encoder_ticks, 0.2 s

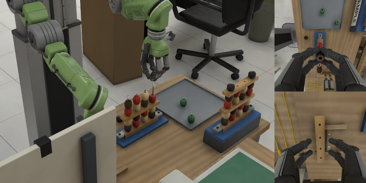R joints 7 5 43 37 148 102 51, 542 -254 52, 0 0 -100, 0 100 0, 45, tips 18 -30 147, 18 31 146, -18 31 146, -18 -31 146. L joints -19 -13 64 62 61 -150 -99, 471 63 218, 0 0 -100, 100 1 0, 0, tips 18 8 146, 18 -8 146, -18 -7 146, -18 9 145. Torso joints 835. Base. Camera 1361 -854 1019, -60 57 -57, 67 74 3
2128,2100,2539,2472,3736,3209,2632,45,18,-30,147,18,31,146,-18,31,146,-18,-31,146,1832,1902,2780,2755,2748,344,925,0,18,8,146,18,-8,146,-18,-7,146,-18,9,145,835,0,0,2048

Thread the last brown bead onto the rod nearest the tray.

2128,2099,2539,2472,3736,3209,2632,46,18,-30,147,18,31,146,-18,31,146,-18,-31,146,1829,1904,2771,2758,2744,352,921,0,18,7,146,18,-7,145,-18,-6,145,-18,7,145,835,0,0,2048
